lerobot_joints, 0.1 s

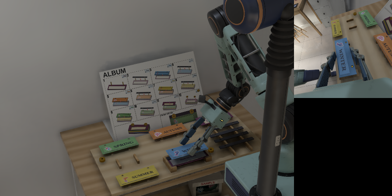R joints -16 47 -26 126 82 65 11, 394 148 92, -1 71 -71, 100 1 -1, 56. Torso joints 410. Base. Camera -927 765 1214, 80 -28 -53, -36 -93 -5
{"j1.pos": -16.1, "j2.pos": 46.5, "j3.pos": -26.4, "j4.pos": 126.2, "j5.pos": 82.1, "j6.pos": 64.7, "j7.pos": 10.7, "grip.pos": 41, "t1.pos": 409.5, "forward.pos": 0.0, "left.pos": 0.0, "turn_left.pos": 0.0}

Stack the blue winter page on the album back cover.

{"j1.pos": -15.3, "j2.pos": 48.9, "j3.pos": -25.3, "j4.pos": 125.5, "j5.pos": 83.6, "j6.pos": 64.4, "j7.pos": 8.9, "grip.pos": 34, "t1.pos": 409.5, "forward.pos": -0.2, "left.pos": -0.1, "turn_left.pos": 0.0}
